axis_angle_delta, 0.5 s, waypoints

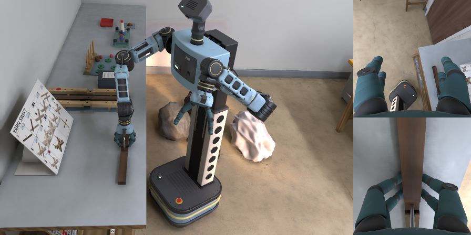R 467 18 15, 0 0 -100, -87 49 0, 29, tips 19 -23 130, 19 23 131, -19 23 131, -19 -23 131. L 402 471 436, 42 24 -88, 73 -67 16, 112, tips 19 66 131, 19 -66 131, -19 -66 131, -19 66 131. Base. Camera 1017 1185 1196, -47 -63 -61, -83 55 7

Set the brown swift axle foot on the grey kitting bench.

right position: 0.0 0.1 1.2; gripper: 1.4; thumb: 0.0 3.6 -2.1; index: 0.0 -5.1 -3.9; middle: 0.0 -5.1 -3.9; ring: 0.0 5.1 -3.9
left position: 0.0 0.0 0.0
base: 0.0 0.0 0.0
